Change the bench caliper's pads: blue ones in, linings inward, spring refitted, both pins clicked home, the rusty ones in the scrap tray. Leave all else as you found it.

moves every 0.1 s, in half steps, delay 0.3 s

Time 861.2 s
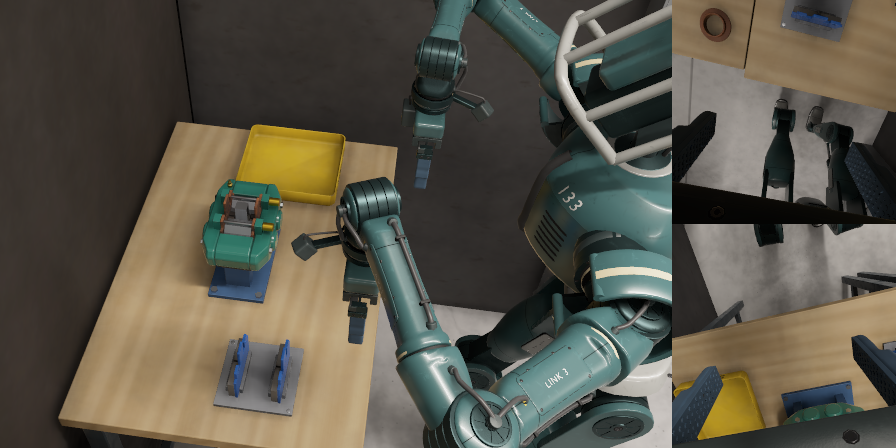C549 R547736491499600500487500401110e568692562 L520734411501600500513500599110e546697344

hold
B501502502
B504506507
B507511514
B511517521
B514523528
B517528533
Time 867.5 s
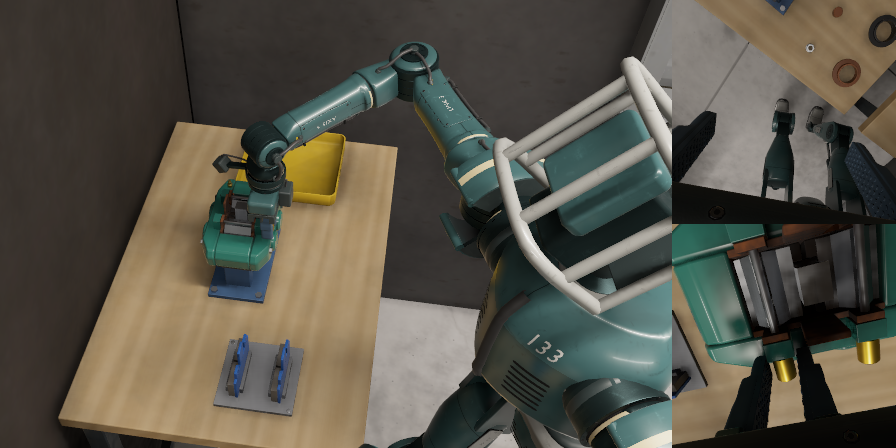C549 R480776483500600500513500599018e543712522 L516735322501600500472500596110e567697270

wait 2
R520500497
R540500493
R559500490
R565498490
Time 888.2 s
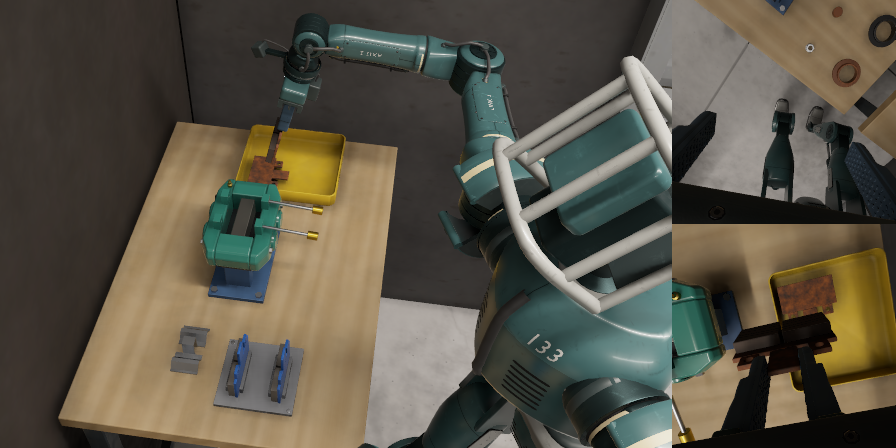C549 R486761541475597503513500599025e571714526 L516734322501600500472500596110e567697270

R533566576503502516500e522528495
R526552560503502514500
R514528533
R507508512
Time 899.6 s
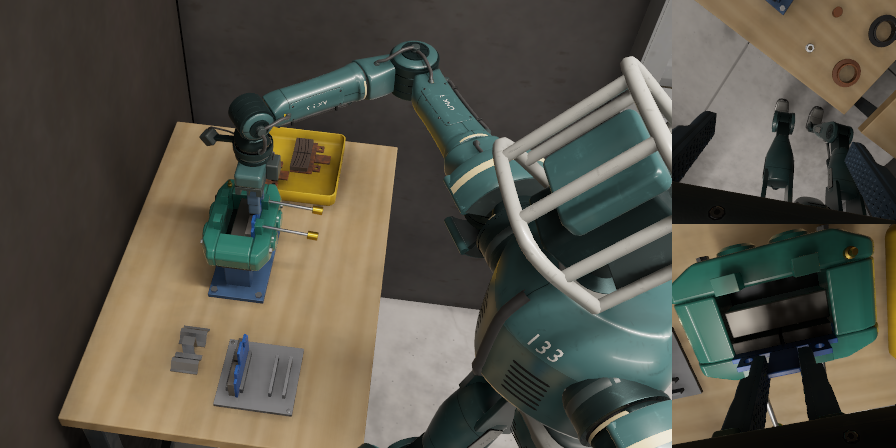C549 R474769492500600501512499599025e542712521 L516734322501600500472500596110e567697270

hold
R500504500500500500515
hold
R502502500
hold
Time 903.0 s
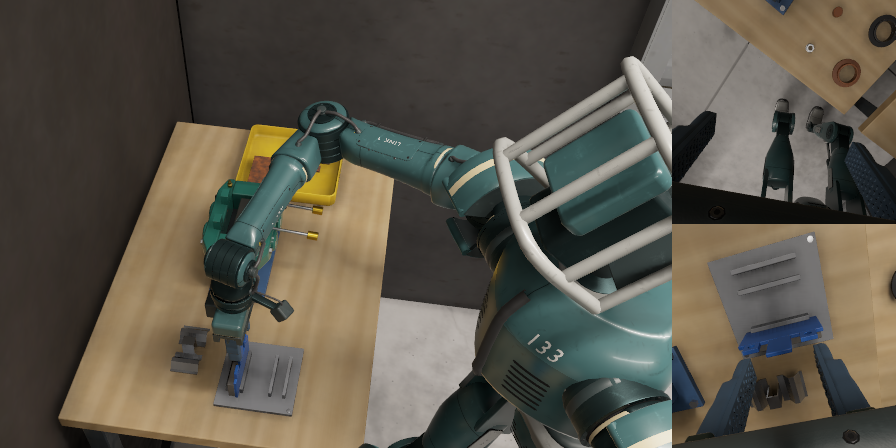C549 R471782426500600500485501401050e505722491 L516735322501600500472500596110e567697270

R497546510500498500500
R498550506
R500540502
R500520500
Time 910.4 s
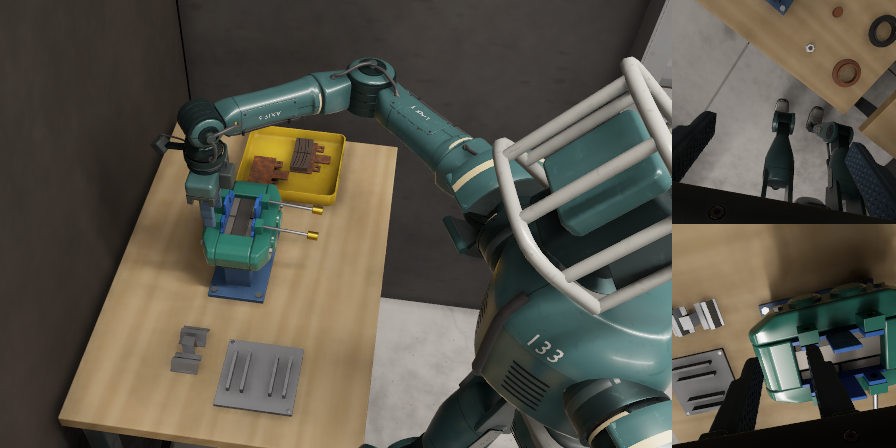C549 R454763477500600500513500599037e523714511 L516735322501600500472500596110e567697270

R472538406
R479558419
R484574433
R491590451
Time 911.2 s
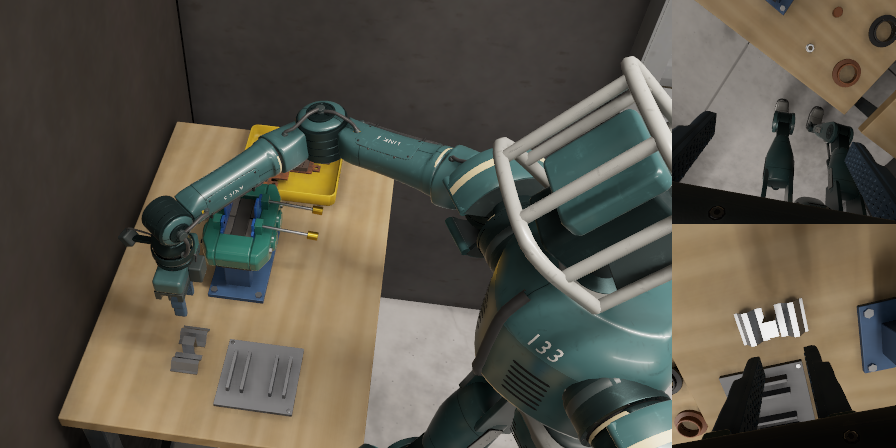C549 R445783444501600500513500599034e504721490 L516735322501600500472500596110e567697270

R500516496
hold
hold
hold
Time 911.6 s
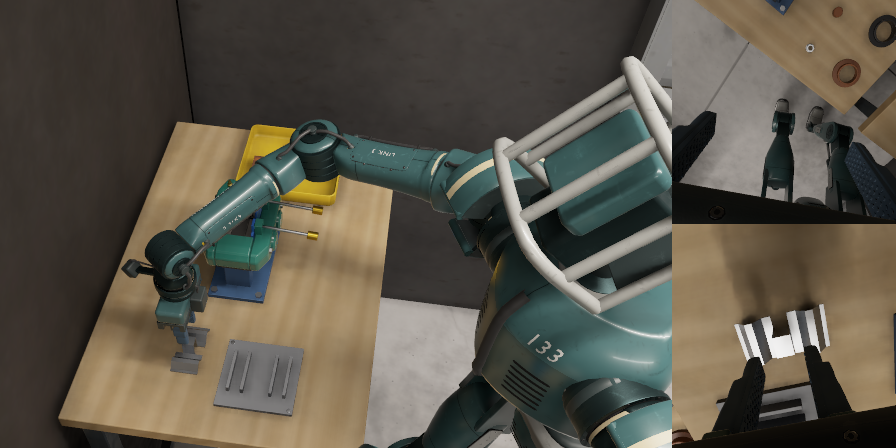C549 R444796440500600500513500599034e502727485 L516735322501600500472500596110e567697270

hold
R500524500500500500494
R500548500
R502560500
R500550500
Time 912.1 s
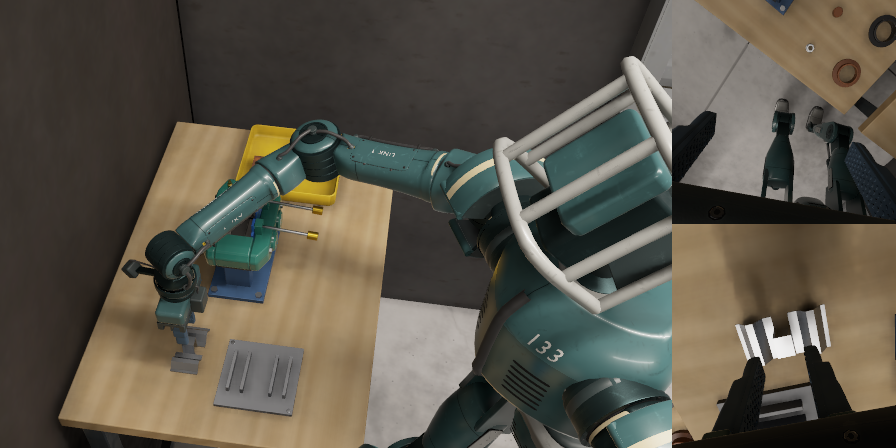C549 R444796440500600500513500599034e502727485 L516734322501600500472500596110e567697270

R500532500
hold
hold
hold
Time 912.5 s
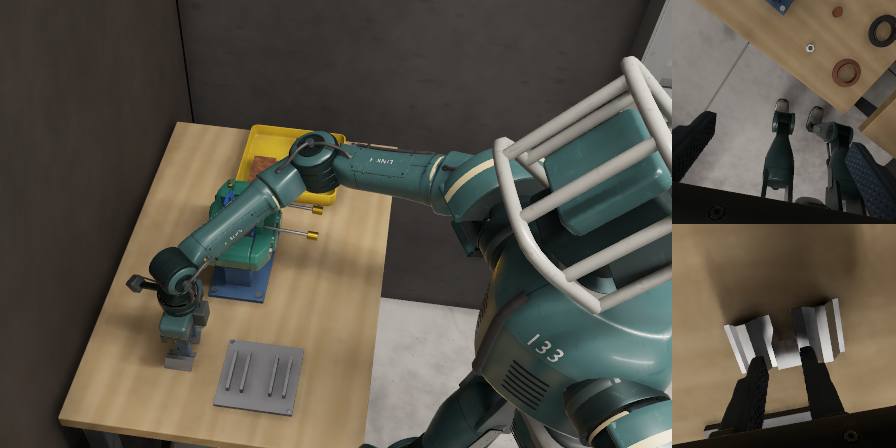C549 R444807440500600500513500599029e502732483 L516734322501600500472500596110e567697270

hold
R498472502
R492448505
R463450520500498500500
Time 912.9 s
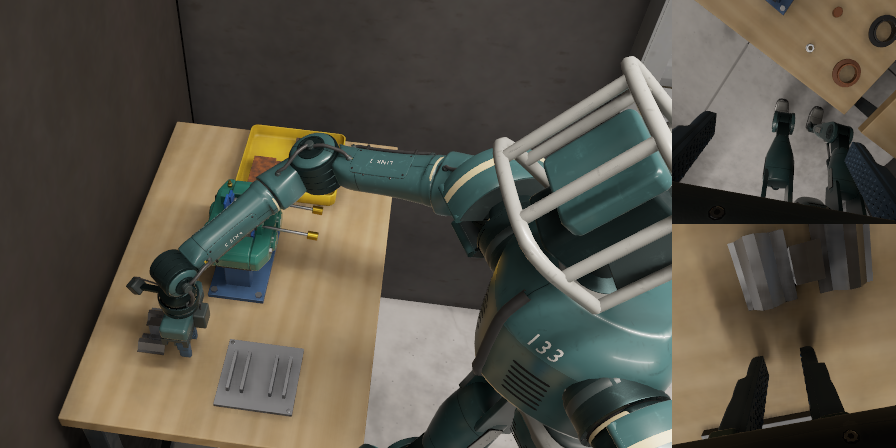C549 R444808440500600500513500599028e502732483 L516734322501600500472500596110e567697270

R438476534500496500500
R434504536
R450524527500498500500
R475538516
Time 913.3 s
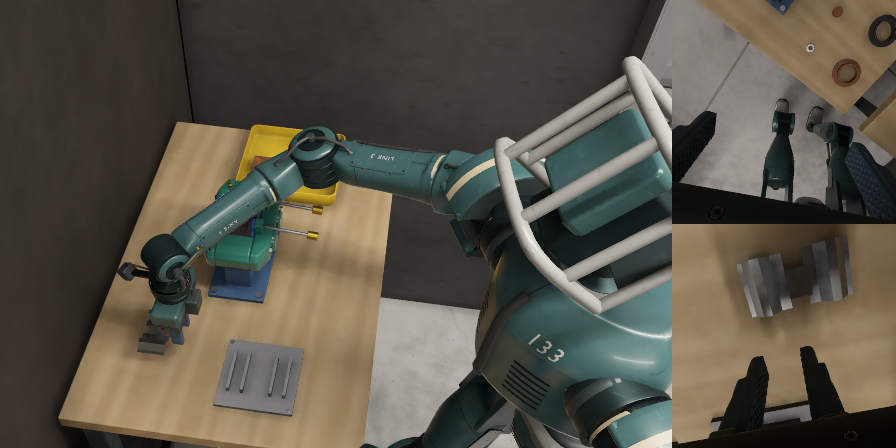C549 R440800443500600500512500599028e501729483 L517734322501600500472500596110e567697270

R492544507
R498532502
hold
R500532502
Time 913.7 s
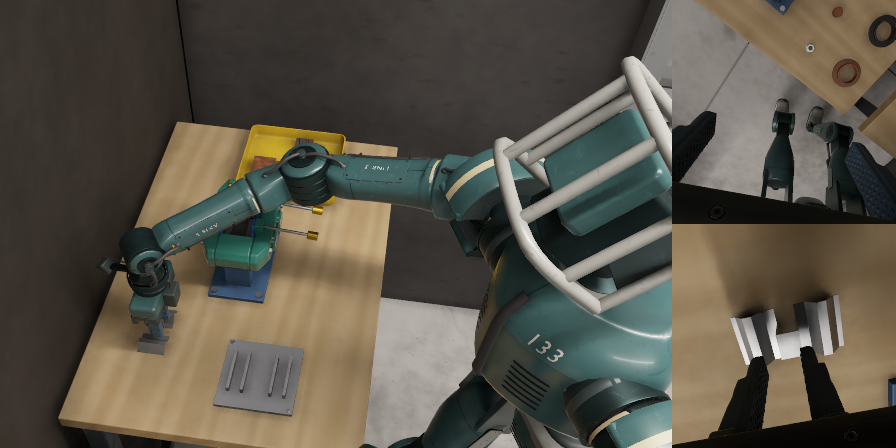C549 R431803448500600500511500599028e498731475 L517734322500600500472500596110e567697270

hold
R500528502
R500506502
R498484502
R493484509
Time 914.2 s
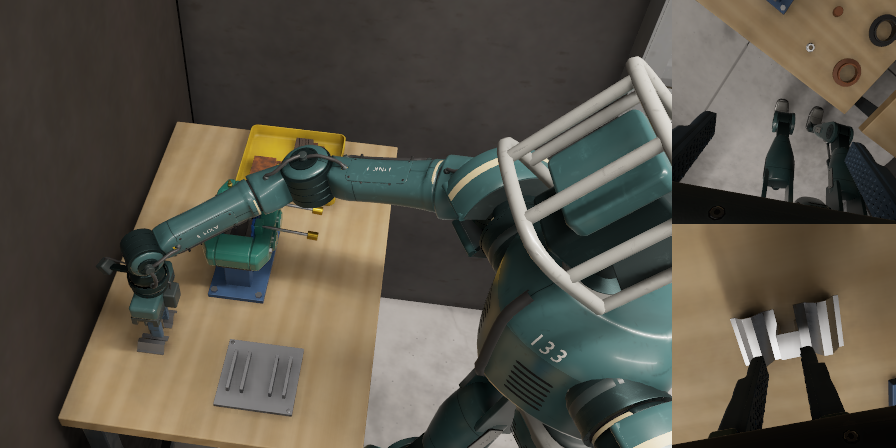C549 R431804448499600501511499599029e498731474 L517734321500600500472500596110e567697270

R491498513498502500500
R495526510
R496540504500502500500
R498530500
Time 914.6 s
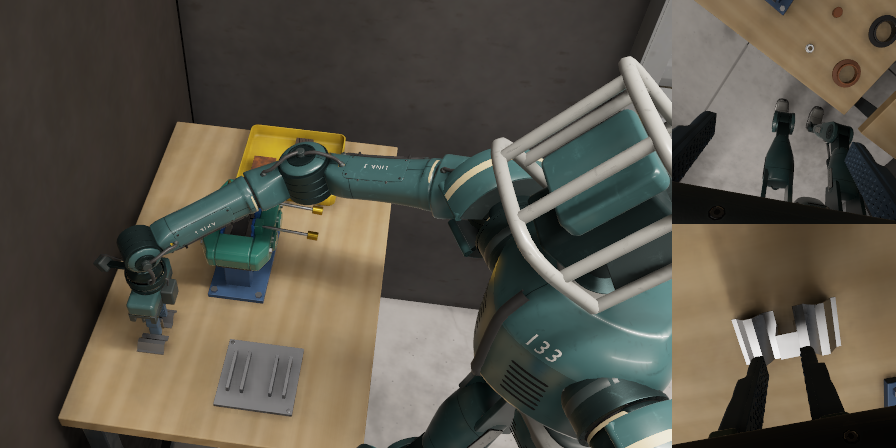C549 R430802448500600500511500599028e498730475 L516735322501600500472500596110e567697270

hold
hold
hold
R500474502
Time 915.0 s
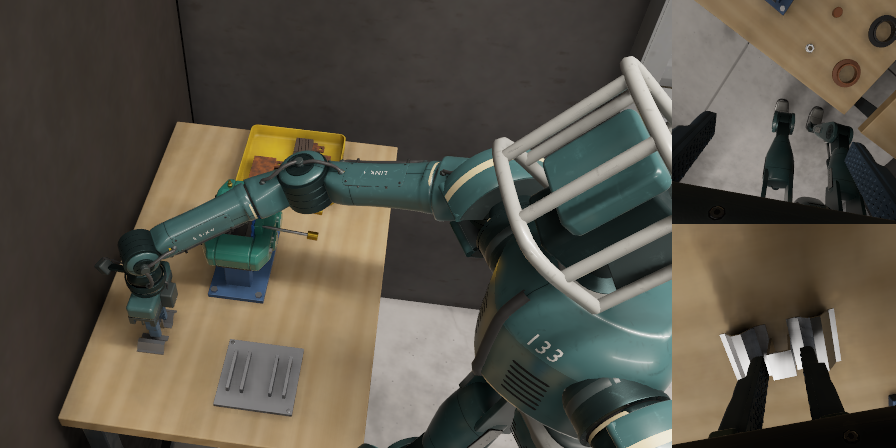C549 R429807450500600500512500599028e498733472 L516734322501600500472500596110e567697270

R498454500
R494466500
R490498501
R492528503
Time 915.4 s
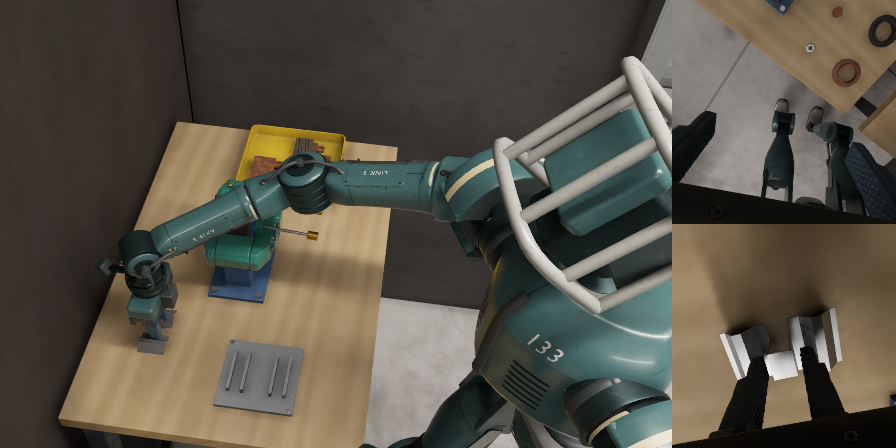C549 R429806450500600500512500599028e498732473 L516735322501600500472500596110e567697270

R496540500
R500530500
hold
hold
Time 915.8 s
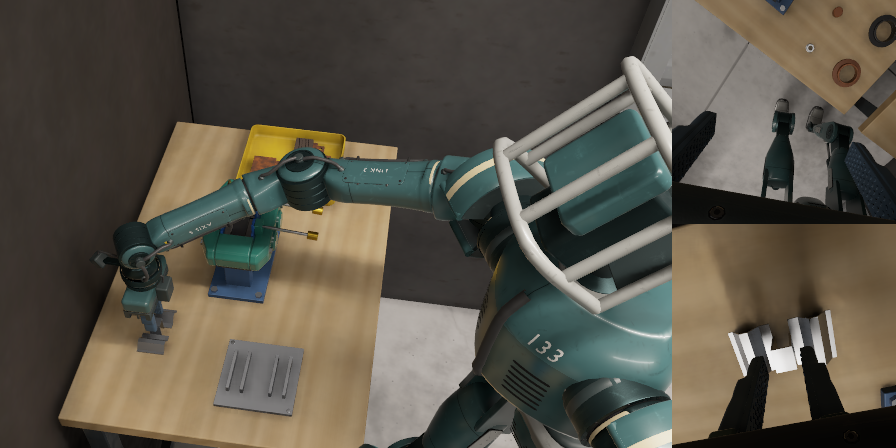C549 R427804450500600500512500599028e497731471 L516735322501600500472500596110e567697270

hold
R500500500500500500471
hold
hold
hold
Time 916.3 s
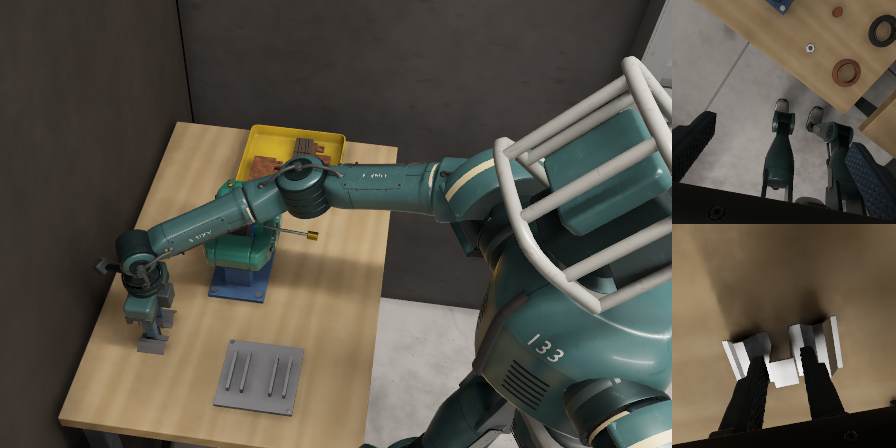C549 R427807450500600500512500599028e497733470 L516734322501600500472500596110e567697270

hold
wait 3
R500468500
R502434502
R506400506502500498500
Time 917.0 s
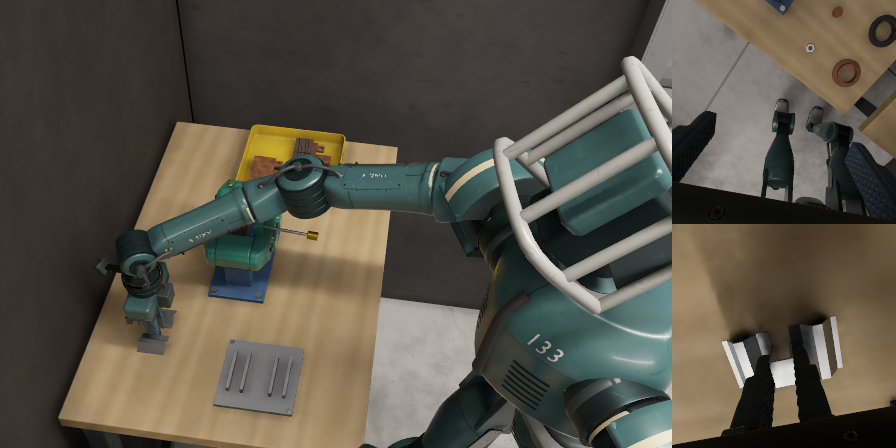C549 R427807450500600500512500599017e497733470 L516734322501600500472500596110e567697270

R515386511502500494500
R519378513503500490500
R525378516503500490500
R532382522503500488500
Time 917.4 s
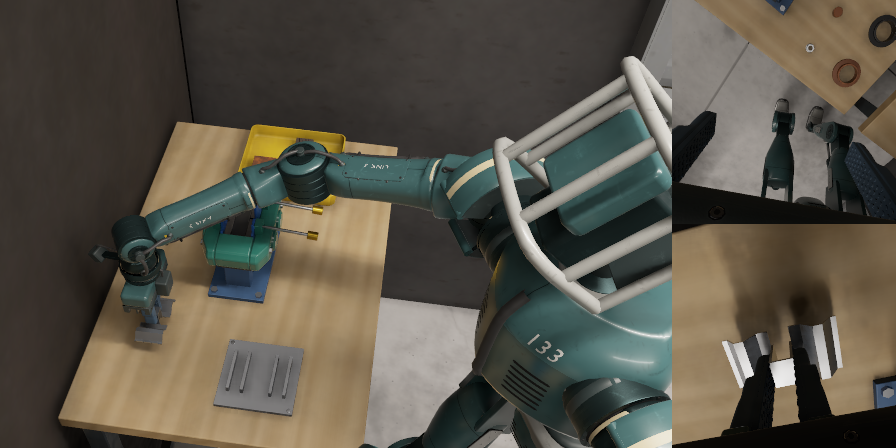C549 R428796450500600501512499599017e497728475 L516734322501600500472500596110e567697270

R538390536503500488500
R554414557503500488500
R567440578503500488500e541472573
R576472593503500488500
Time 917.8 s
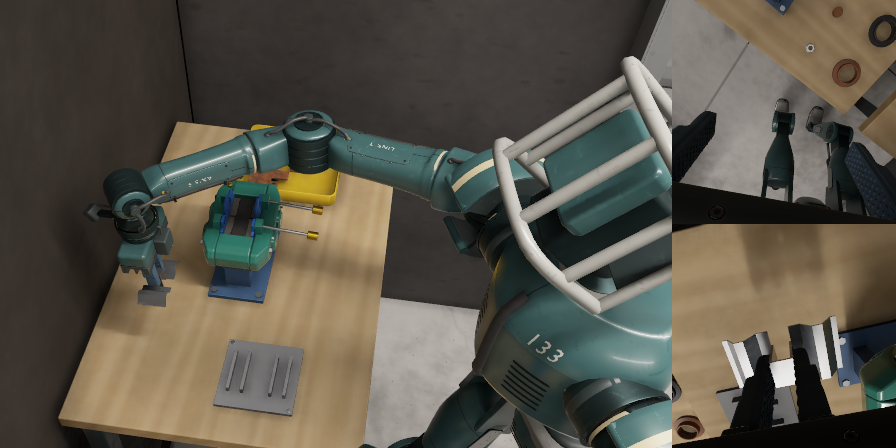C549 R433771454507600503512496599017e498717482 L516735322501600500472500596110e567697270

R579494599503500488500
R581506599503500488500
R577506597503500490500
R568506586503500492500
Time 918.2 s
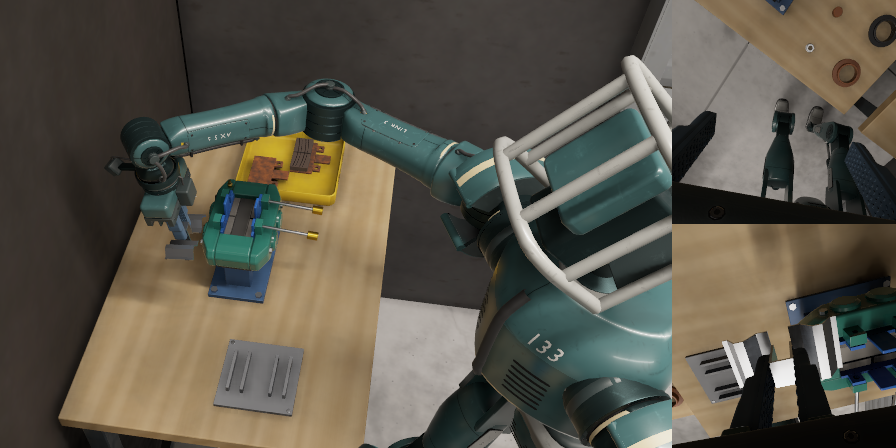C549 R446757469515599505512493599017e506711495 L516734322501600500472500596110e567697270

R555504569501500492500
R531502538
hold
R500500500
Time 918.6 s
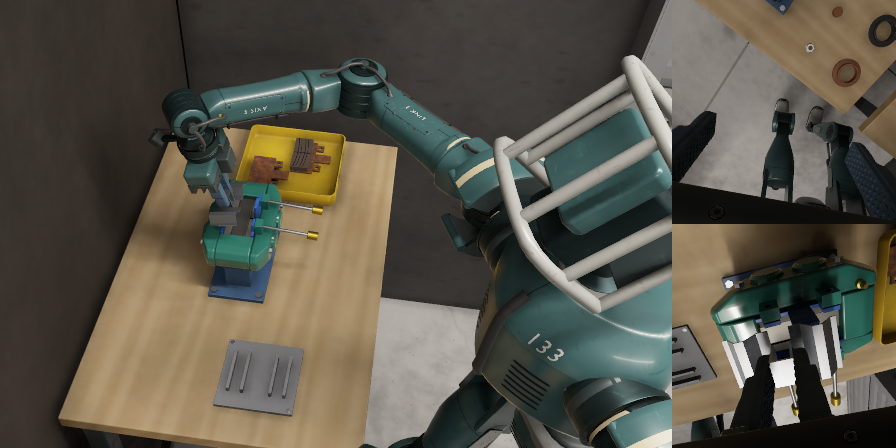C549 R462759488521597507511490599017e520712509 L516734322501600500472500596110e567697270

hold
R500502500
R500516500502500500500
R500528498502500498500
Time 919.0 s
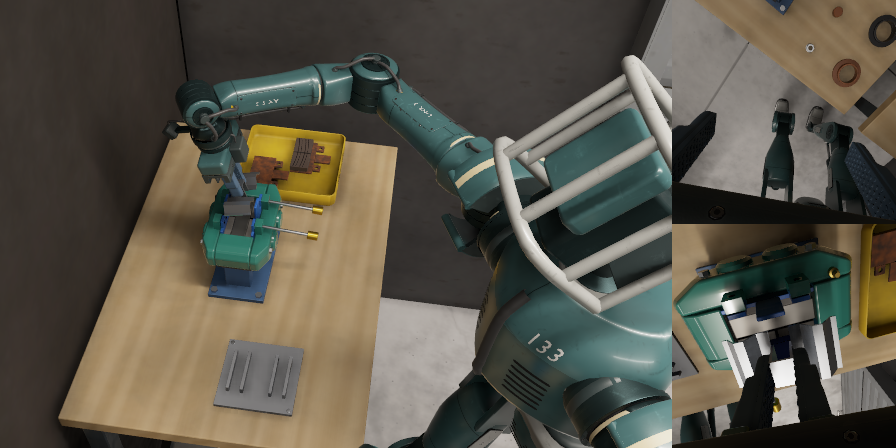C549 R466759493524597507511490599017e524712512 L516735322501600500472500596110e567697270

R496524498
R492512501500500502500
R496512502501500516500
R502520502504500528500
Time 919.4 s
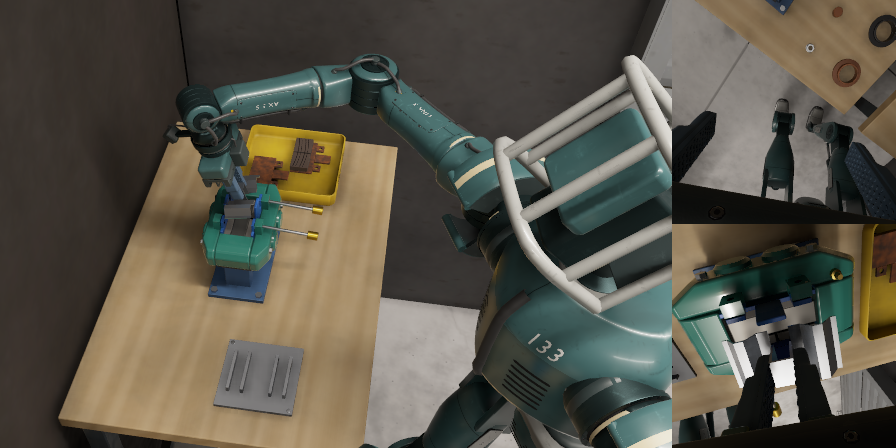C549 R466762493524597508511489599017e524712512 L516734322501600500472500596110e567697270

R508526499504500530500
R506528500504500526500
R504532500501500516500
R502530498
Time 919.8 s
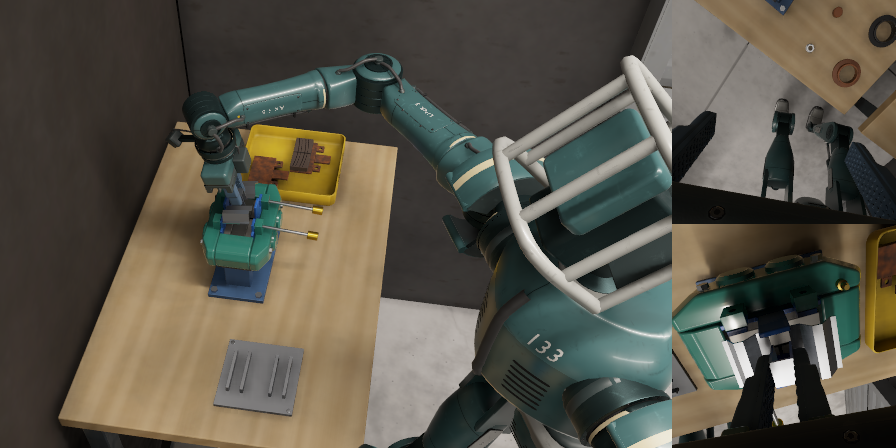C549 R466765493515598510512489599017e527713514 L516735322501600500472500596110e567697270

R500520494
R499510490498500500500
R500506494492500503500
R500508500484500503500
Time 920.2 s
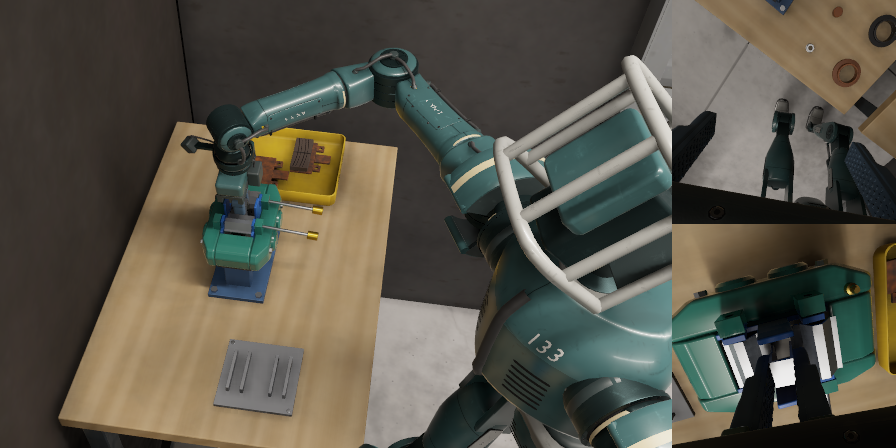C549 R467772493502599511513489598017e533713517 L516734322501600500472500596110e567697270

R500508502484500501500
R500506504490500501500
R500504504496500500500
hold
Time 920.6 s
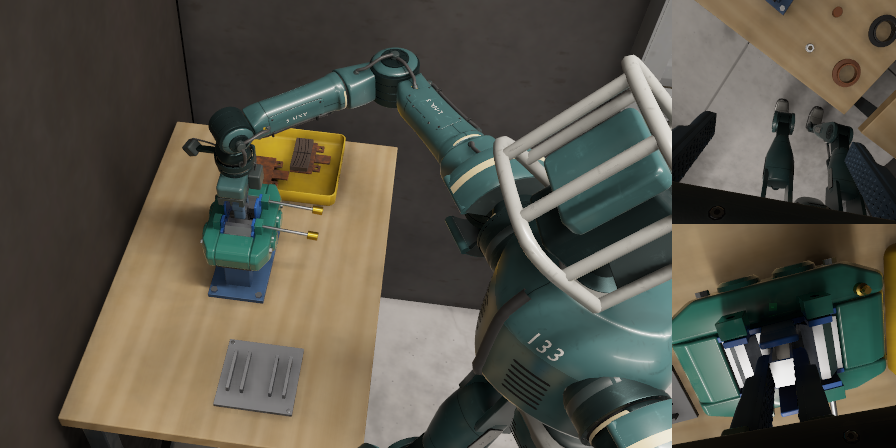C549 R467774493501600506513494599017e534713518 L516734322501600500472500596110e567697270

hold
R500502502500502498510
hold
R500502500502500500500
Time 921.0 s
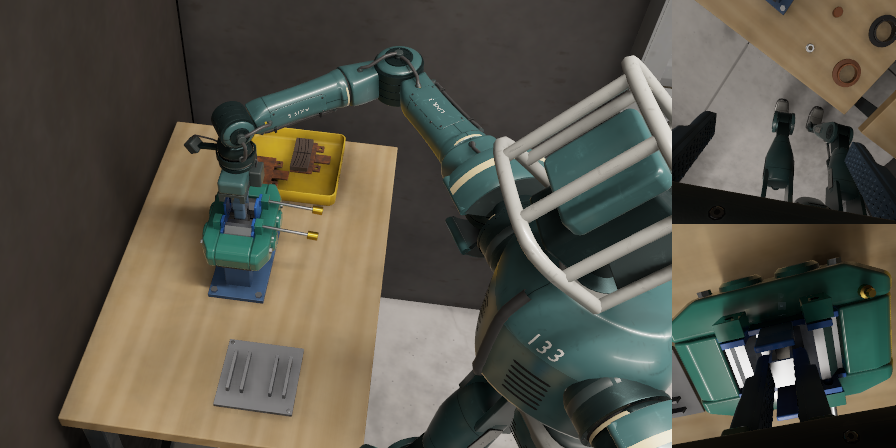C549 R467774493500600500513500599017e536713519 L516735322501600500472500596110e567697270

hold
R500492500
R500464500
R508438497
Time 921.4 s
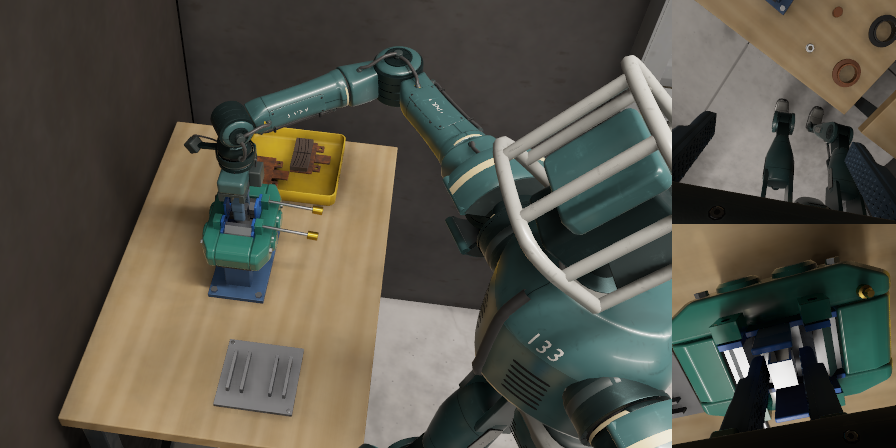C549 R467775493501600500514499599027e536713519 L516735322501600500472500596110e567697270

R541444485
R576468473500500500494
R600492465
R608506463498500500484e576496523
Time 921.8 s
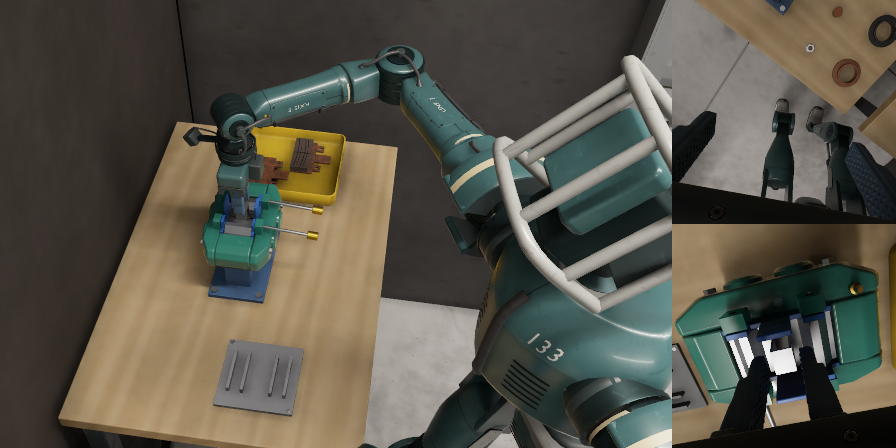C549 R467768493501600501513499599027e536712519 L516734322501600500472500596110e567697270

R610514463e578500521
R608518465498500500488e577500513
R596532470
R578548475
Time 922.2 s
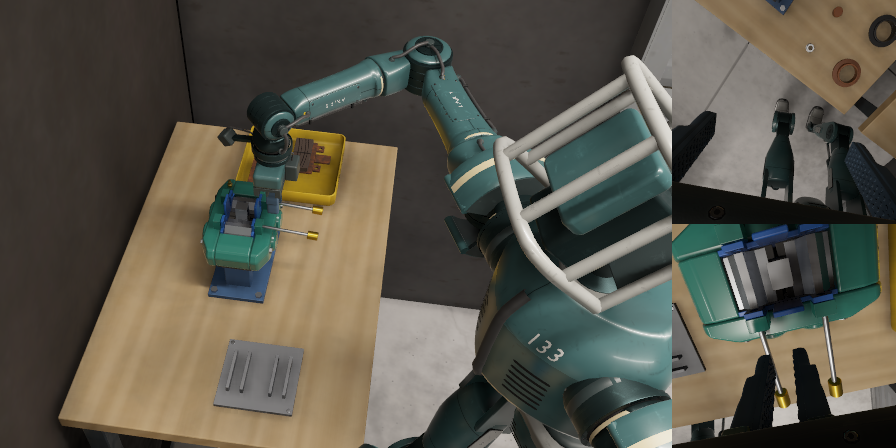C549 R486765486500600501513499599012e550710524 L516735322501600500472500596110e567697270

R537552486
R498548496
R472528502
R464506504
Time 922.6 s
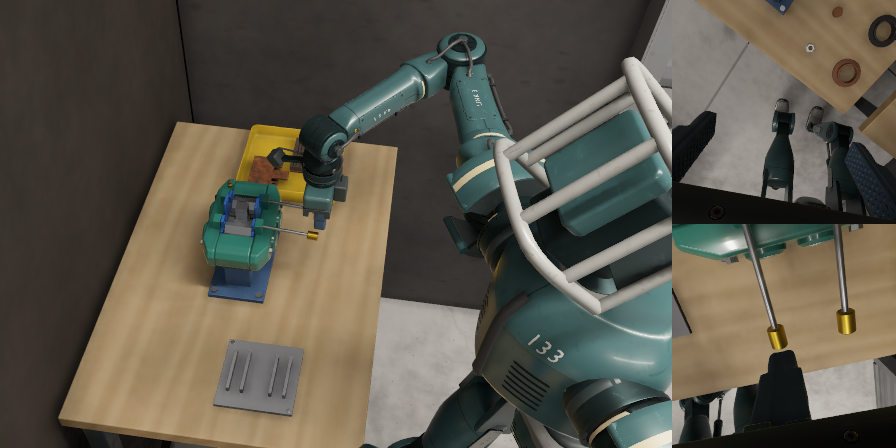C549 R505771480500600500513500599000e564709526 L516734322501600500472500596110e567697270

R454494507
R444492508
R454500505
R466496504
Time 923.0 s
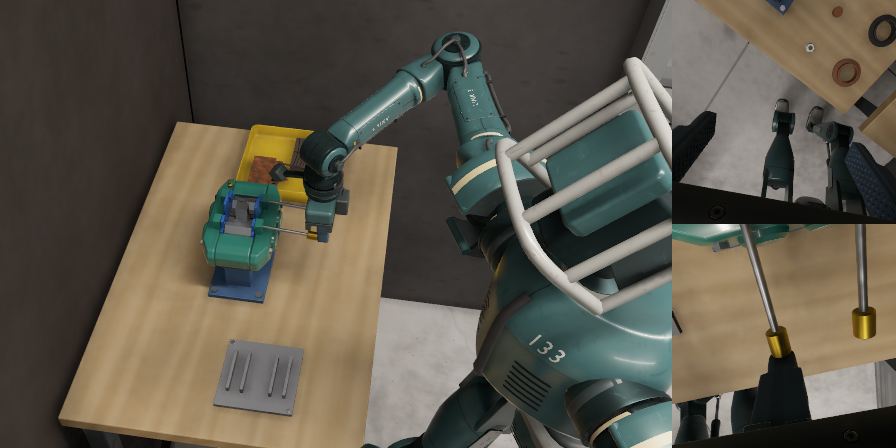C549 R505777480503600500513500599000e560709526 L517734322500600500472500596110e567697270

R460496507
R454500505
R442498508
R440498508
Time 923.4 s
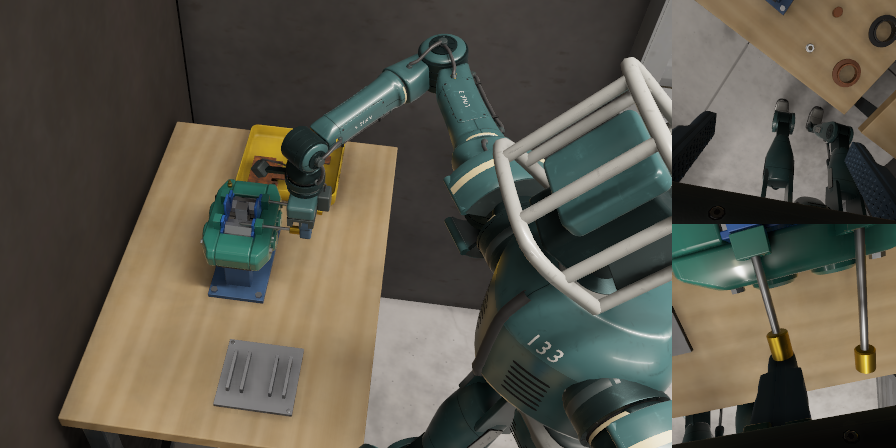C549 R497776481501600500513500599000e555710525 L517734322500600500472500596110e567697270

R440498508
R444498508
R458498507
hold
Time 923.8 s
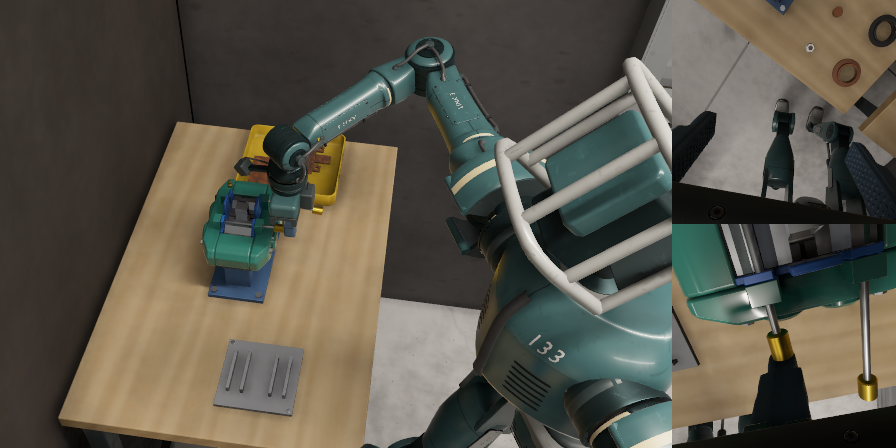C549 R489776482502600500513500599000e548711523 L517734322500600500472500596110e567697270

hold
hold
R510500499
R548502495
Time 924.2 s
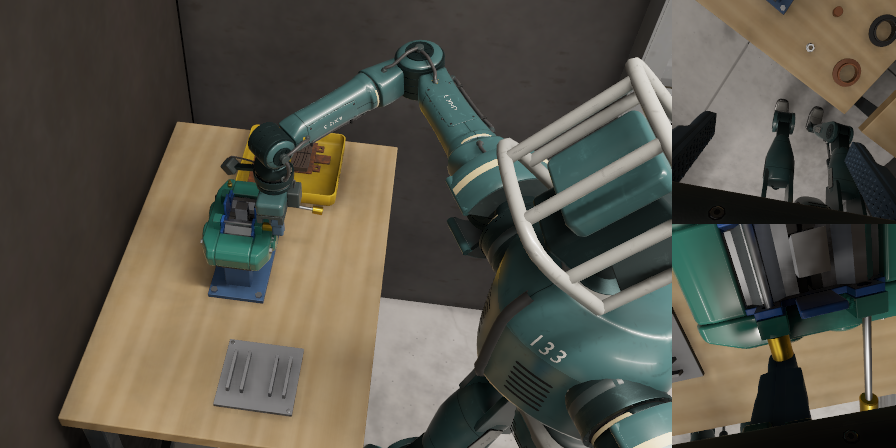C549 R484776482503600500513500599000e544712522 L517734321500600500472500596110e567697270

R592504492
R610502499e593490518
R600504529e611490513
R576506561500500500500
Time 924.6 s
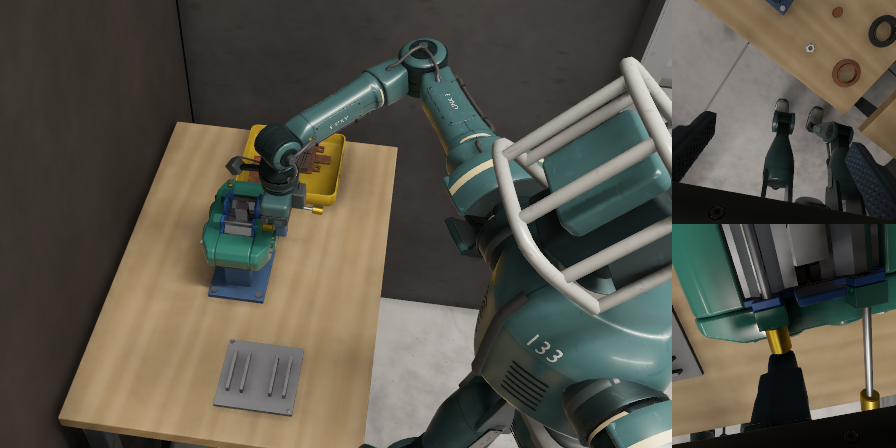C549 R488777482501600500513500599000e549711523 L516735322501600500472500596110e567697270

R535504572
R498500560
R470496538
R463494518
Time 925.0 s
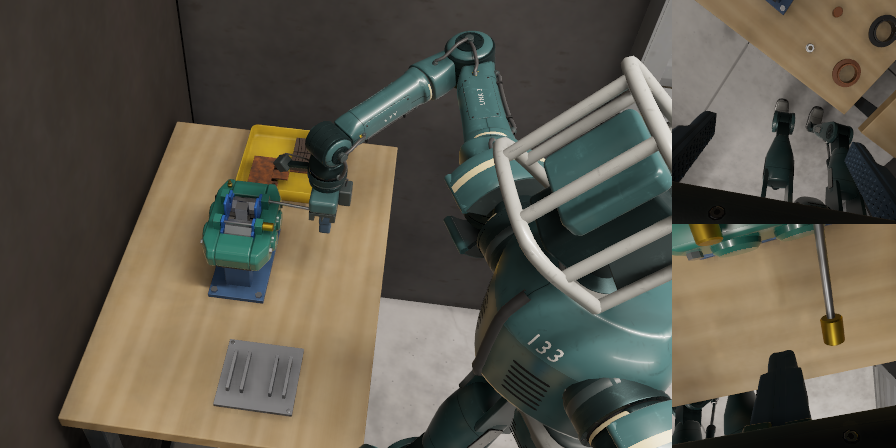C549 R508777487499600500513500599000e570708526 L516734322501600500472500596110e567697270

R456492509
R456496505
R464496504
R466498504
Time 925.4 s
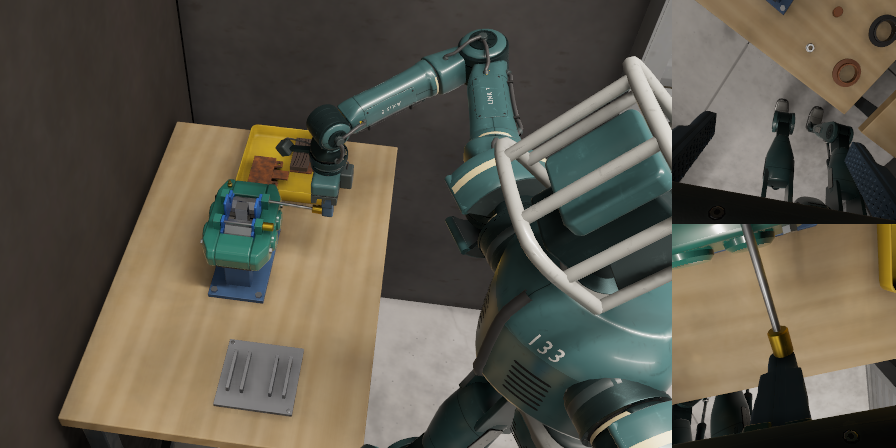C549 R506777496501600500513500599000e572708526 L517734321500600500472500596110e567697270

R458498505
R456502505
R448500505
R446500506
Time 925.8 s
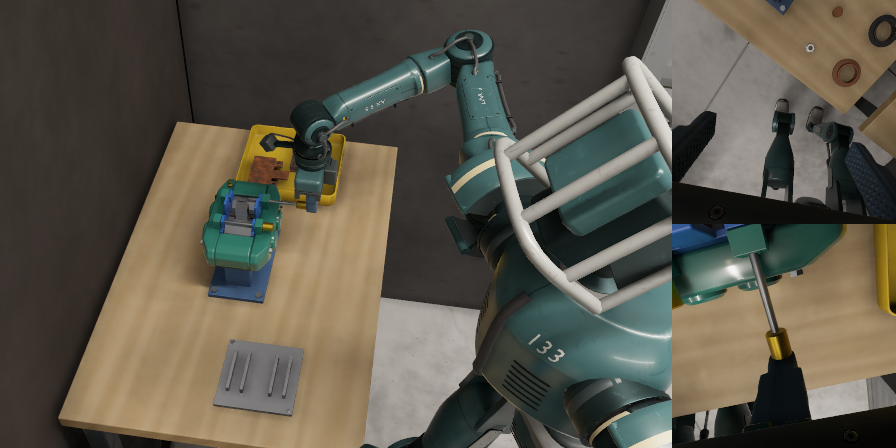C549 R499776497500600500513500599000e566708526 L517734322501600500472500596110e567697270

R446500506
R448500505
R464500504
R474498504
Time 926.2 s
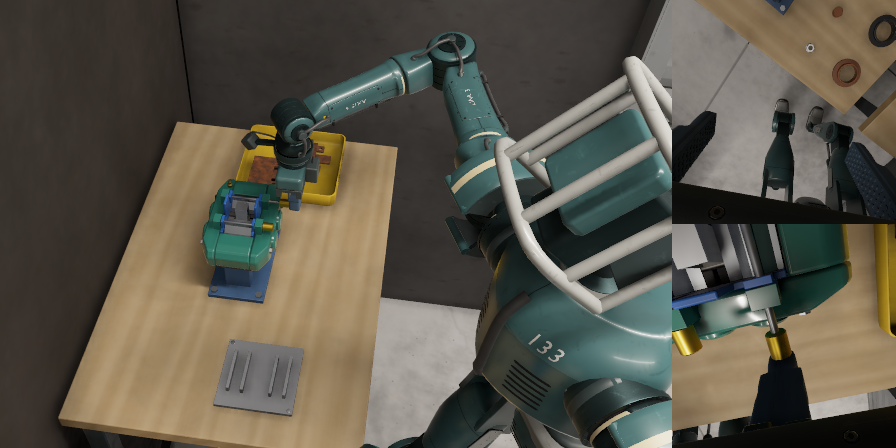C549 R490776498501600500513500599000e558709525 L517734322500600500472500596110e567697270

hold
hold
R502492498
R526482492500500506515e539500507
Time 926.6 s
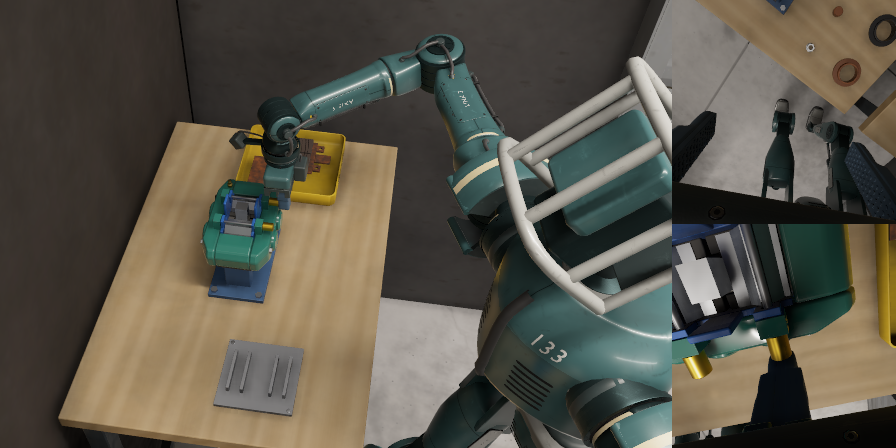C549 R487776498503600500513500599000e553710524 L517734322500600500472500596110e567697270

R541470485
R541460481500500502526
R533452480
R527450478500500500522
